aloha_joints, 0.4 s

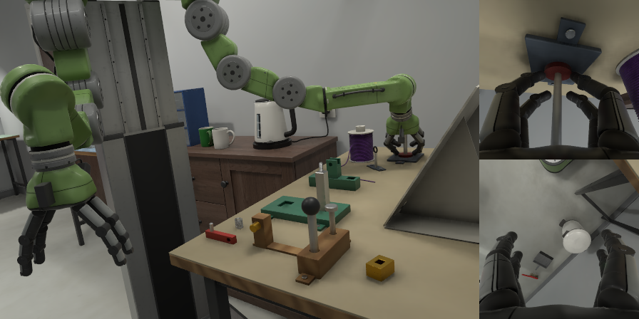R joints 17 -20 71 58 125 141 53, 460 -314 80, 0 0 -100, 57 82 0, 126, tips 18 -74 147, 18 74 147, -18 74 147, -18 -74 147. L joints 47 23 29 40 -5 -96 12, 374 712 34, -27 52 -81, -89 -46 0, 37, tips 18 24 147, 18 -29 146, -18 -20 145, -18 20 145. Torso joints 712. Base. Camera 1053 -365 322, -82 52 -22, 55 82 -12
[0.817, 0.394, 0.513, 0.690, -0.089, -1.672, 0.216, 0.29, 0.018, 0.024, 0.147, 0.018, -0.029, 0.146, -0.018, -0.020, 0.145, -0.018, 0.020, 0.145, 0.303, -0.349, 1.246, 1.016, 2.189, 2.462, 0.917, 1.00, 0.018, -0.074, 0.147, 0.018, 0.074, 0.147, -0.018, 0.074, 0.147, -0.018, -0.074, 0.147, 0.712, 0.000, 0.000, 0.000]

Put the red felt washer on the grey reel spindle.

[0.813, 0.385, 0.526, 0.698, -0.081, -1.687, 0.220, 0.34, 0.018, 0.028, 0.147, 0.018, -0.032, 0.147, -0.018, -0.023, 0.145, -0.018, 0.023, 0.145, 0.303, -0.349, 1.246, 1.016, 2.189, 2.462, 0.917, 1.00, 0.018, -0.074, 0.147, 0.018, 0.074, 0.147, -0.018, 0.074, 0.147, -0.018, -0.074, 0.147, 0.712, 0.000, 0.000, 0.000]
